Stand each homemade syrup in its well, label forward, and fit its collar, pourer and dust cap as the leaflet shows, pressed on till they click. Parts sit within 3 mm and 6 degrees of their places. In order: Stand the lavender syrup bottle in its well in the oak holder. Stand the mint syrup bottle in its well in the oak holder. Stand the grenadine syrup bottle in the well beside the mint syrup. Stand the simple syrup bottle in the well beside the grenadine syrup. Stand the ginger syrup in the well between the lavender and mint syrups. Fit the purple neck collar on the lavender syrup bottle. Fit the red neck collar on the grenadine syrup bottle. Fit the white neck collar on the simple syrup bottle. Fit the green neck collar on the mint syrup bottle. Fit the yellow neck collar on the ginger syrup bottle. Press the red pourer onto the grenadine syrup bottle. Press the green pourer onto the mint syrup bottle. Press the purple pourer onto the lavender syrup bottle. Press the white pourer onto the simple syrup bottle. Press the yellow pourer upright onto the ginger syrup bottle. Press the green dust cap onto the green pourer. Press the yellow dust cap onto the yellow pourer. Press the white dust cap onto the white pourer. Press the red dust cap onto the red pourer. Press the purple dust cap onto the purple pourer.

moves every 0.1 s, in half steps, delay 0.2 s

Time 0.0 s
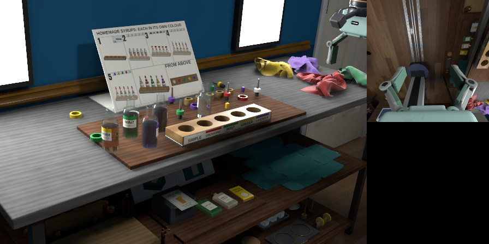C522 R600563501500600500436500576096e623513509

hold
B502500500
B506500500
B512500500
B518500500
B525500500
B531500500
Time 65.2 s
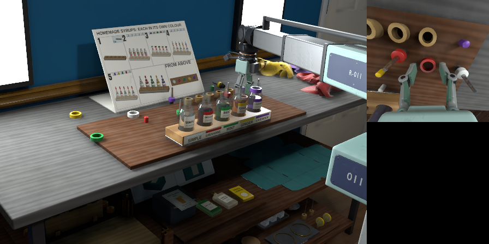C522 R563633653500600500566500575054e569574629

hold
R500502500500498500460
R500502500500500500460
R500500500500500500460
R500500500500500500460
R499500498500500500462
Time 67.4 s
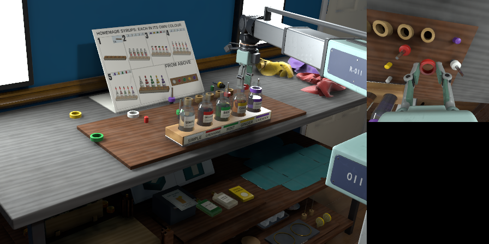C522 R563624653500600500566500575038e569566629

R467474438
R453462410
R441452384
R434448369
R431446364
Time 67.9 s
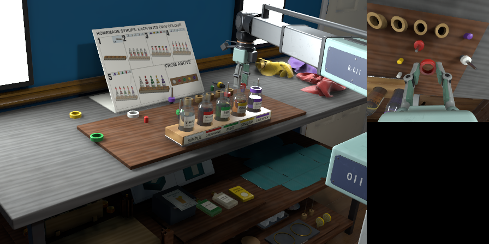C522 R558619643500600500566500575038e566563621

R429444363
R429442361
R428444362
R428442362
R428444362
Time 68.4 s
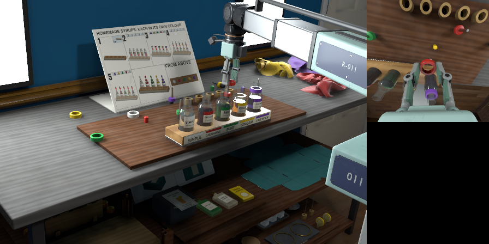C522 R543608616500600501566500575038e554553595

R428446362
R428452359
R431462364
R436474373
R450492400
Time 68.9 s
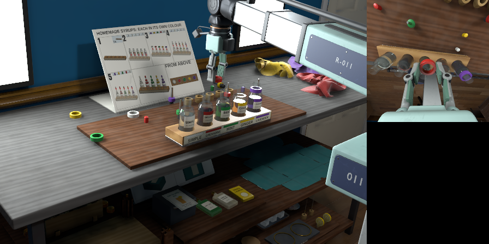C522 R529597587500600501566500575038e543543568

R463508431
R477516460
R488520479
hold
hold
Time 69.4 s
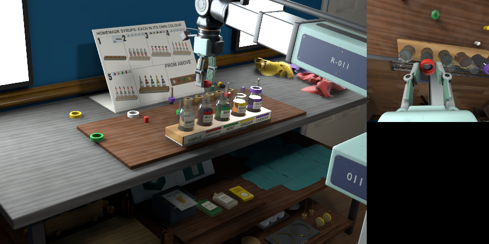C522 R520597571500600500566500575038e535542551

hold
hold
R510508494
R516516488
R518522487
R511526491
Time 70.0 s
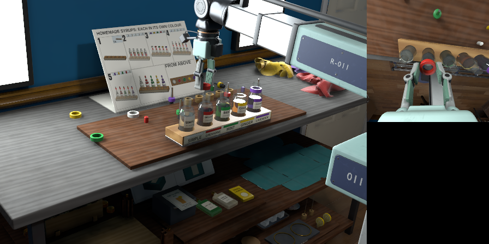C522 R520598570500600500566500575038e535543550

R503530498
R500534500
R500536500
R500536500
R500532500
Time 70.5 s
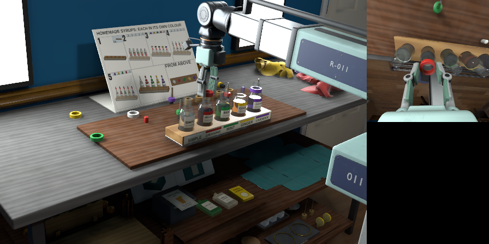C522 R522604568500600500566500575038e537548548

R500526500
R500520500
R500514500
hold
hold
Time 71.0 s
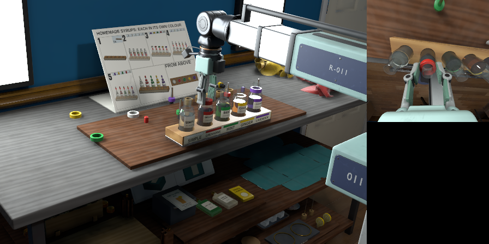C522 R522609568500600500566500575038e537553548

R500508500
R500504500499500498515
hold
hold
R500502500
hold
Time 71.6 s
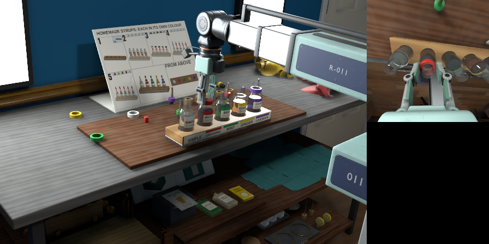C522 R522609568500600500566500575039e537553548

hold
R500496500
R500484500
R498468501
R485448506
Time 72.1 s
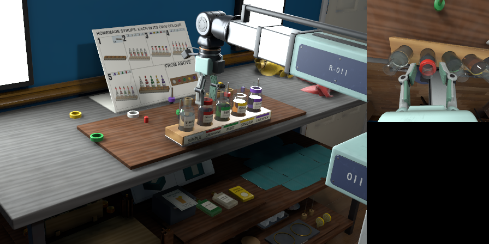C522 R522610568500600500566500575053e537553548

R468440516
R436456532500498500500
R405488548
R380524560
R369550566
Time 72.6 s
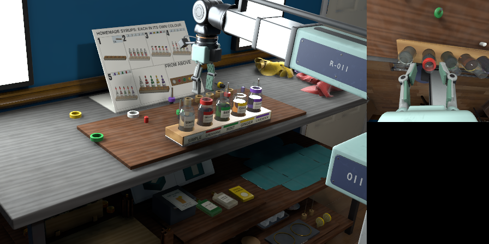C522 R518601570500600500566500575053e533546551

R368566567501498502500
R369576566
R371582565
R375584563500498500500
R380582560
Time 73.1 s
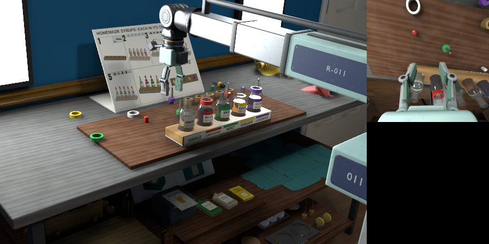C522 R493610583500600500565500576053e509553564

R390576554
R412562544
R436546530
R459530521
R476520514
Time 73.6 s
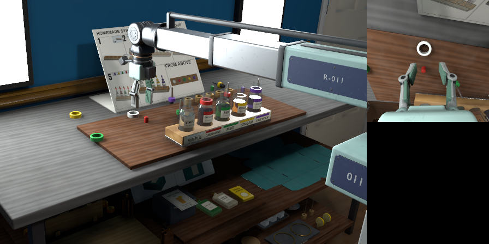C522 R469626595501600500565500576053e486567577

R486510508
hold
hold
R500500500
hold
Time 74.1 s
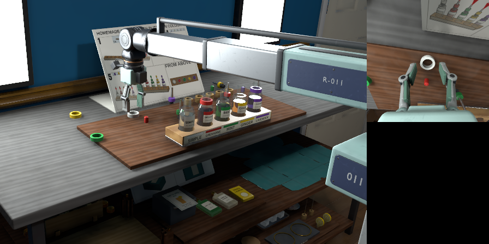C522 R463630598500600500565500576053e480571580

hold
R500514500
R500526500
R500532500
R500528500
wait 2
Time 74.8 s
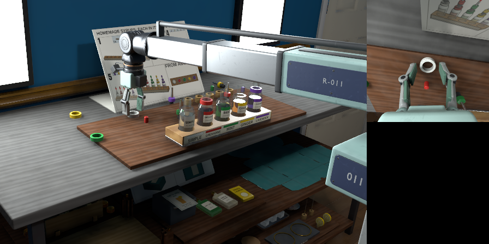C522 R463633598500600500565500576053e480574580

hold
R500502500500500500460
R500502500500500500460
R500500500500500500460
R500500500500500500460
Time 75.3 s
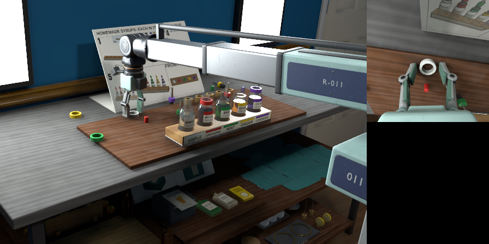C522 R463635598500600500565500576051e480576580

R500500500500500500490
R500500500500500500490
R500498500500500500490
R502488499
R504474495
R514456488
R524442477
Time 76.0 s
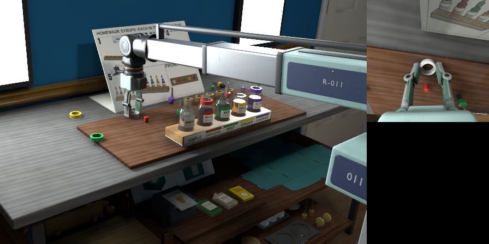C522 R463635598500600500565500576037e480575580

R530446471
R529458474
R520478482
hold
hold
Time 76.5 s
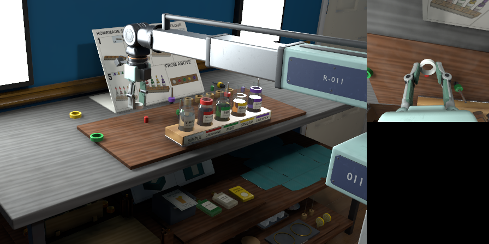C522 R468625593500600500565500576037e485567576

R502498499
hold
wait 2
R508490491
R520480479
R543458459
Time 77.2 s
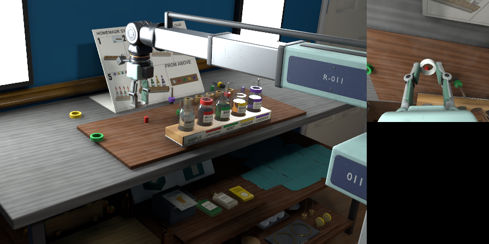C522 R469624592500600500565500576037e486566574

R565440440
R583422423
R593414412
R599410407
R600414406
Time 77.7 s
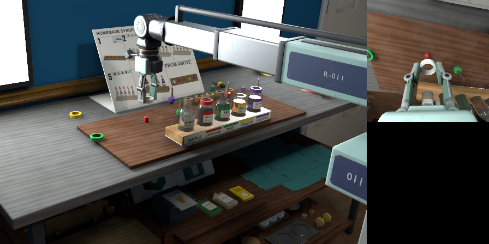C522 R478615584500600500565500576037e495558566

R599422407
R593436412
R575462429
R555486448
R532506468
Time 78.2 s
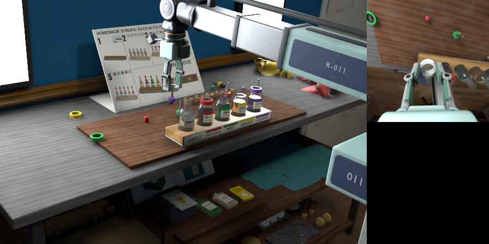C522 R498598565500600500565500576037e515543547

R516514484
hold
hold
hold
hold
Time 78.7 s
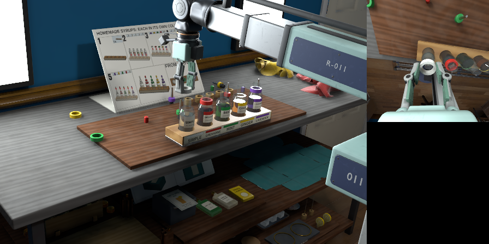C522 R505598558500600500565500576037e522543540

R509510492
R518516487
R518522487
R512524493
R503530498
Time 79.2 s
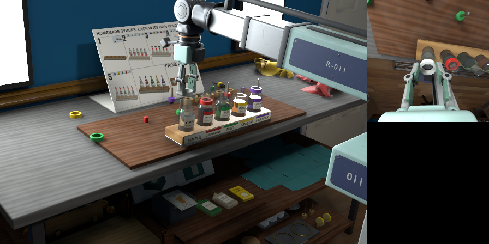C522 R507600557500600500565500576037e523544539

R500534500
R500536500
R500536500
R500532500
R500526500
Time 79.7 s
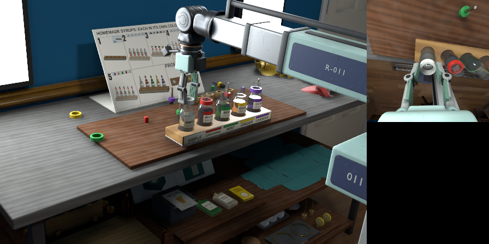C522 R508606556500600500565500576037e524549538

R500520500
R500514500
hold
hold
R500508500
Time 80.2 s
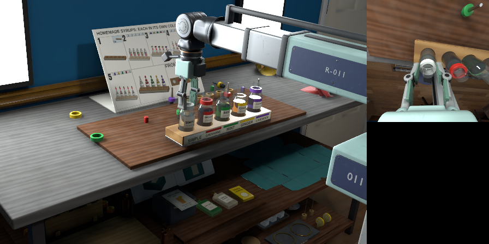C522 R508609556500600500565500576037e524553538

R500504500500500500516
hold
R500502500
hold
R500494500
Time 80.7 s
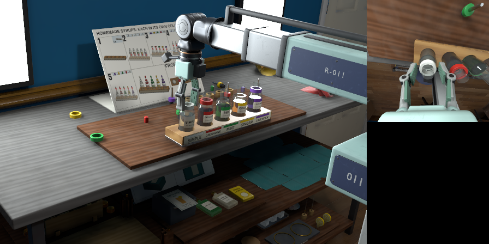C522 R508610556500600500565500576054e525554538

R500484500
R497466499
R485440497500498500500
R466426497
R429442492
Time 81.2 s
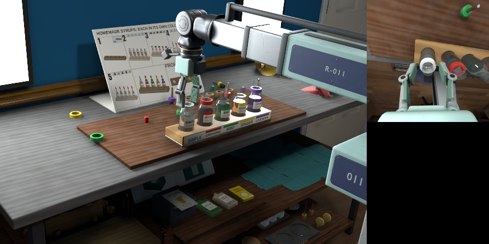C522 R507607556500600500565500576053e525552538

R392474488500498500500
R363516486
R349546483500498500500
R349566483500498500500
R349576483
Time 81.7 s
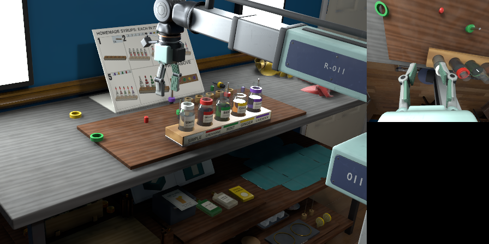C522 R489600554500600500563500577053e511544538

R352584483498498501500
R352586483498496501500
R359586484
R371582484
R401570488501498502500
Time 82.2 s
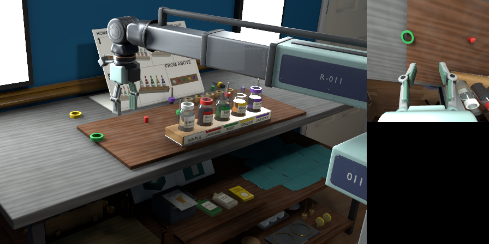C522 R459616551501600500562500578053e482557537

R431556491
R460540495
R477528497
R490518499
hold
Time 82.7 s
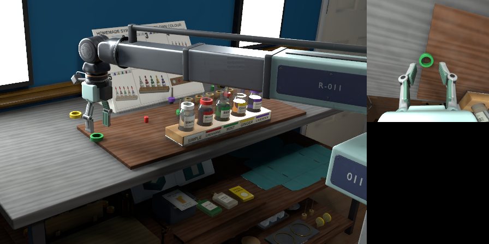C522 R442628549500600500561500579053e463569536

R500502500
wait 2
R500512500
R500524500
R500530500
R500528500
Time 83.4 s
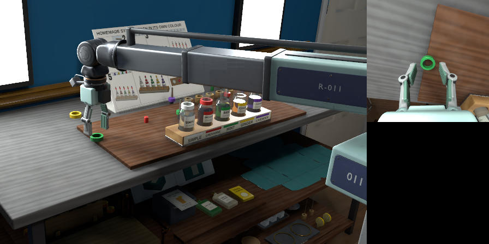C522 R441630549500600500561500579053e462571536

hold
R502510499
hold
R500502500500500500460
R500500500500500500460
